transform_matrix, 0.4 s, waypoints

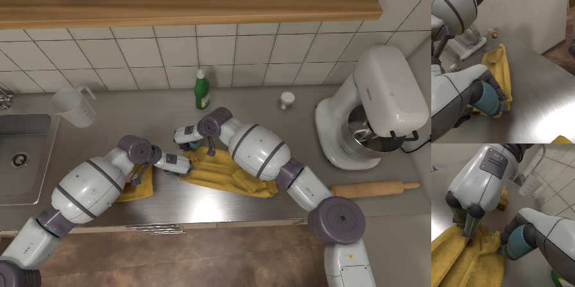R 809 334 24, 0 0 -100, 7 100 -1, 0, tips 21 43 154, 32 62 155, 6 63 154. L 693 345 24, 0 0 -100, -18 98 0, 0, tips 18 -45 154, 25 -66 155, 5 -65 155. Camera 440 171 941, 40 6 -91, 14 -99 0
right matrix: -0.998 0.065 -0.004 0.809 0.065 0.998 -0.005 0.334 0.003 -0.005 -1.000 0.024; gripper: 0.000; thumb: 0.021 0.043 0.154; index: 0.032 0.062 0.155; middle: 0.006 0.063 0.154
left matrix: -0.983 -0.182 0.002 0.693 -0.182 0.983 0.000 0.345 -0.002 -0.001 -1.000 0.024; gripper: 0.000; thumb: 0.018 -0.045 0.154; index: 0.025 -0.066 0.155; middle: 0.005 -0.065 0.155

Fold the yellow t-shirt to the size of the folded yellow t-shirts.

right matrix: -0.998 0.065 -0.004 0.810 0.065 0.998 -0.005 0.334 0.004 -0.005 -1.000 0.022; thumb: 0.025 0.079 0.140; index: 0.028 0.040 0.144; middle: 0.007 0.054 0.149
left matrix: -0.983 -0.183 0.000 0.695 -0.183 0.983 -0.003 0.345 0.001 -0.003 -1.000 0.022; thumb: 0.025 -0.080 0.139; index: 0.029 -0.043 0.146; middle: 0.007 -0.054 0.149
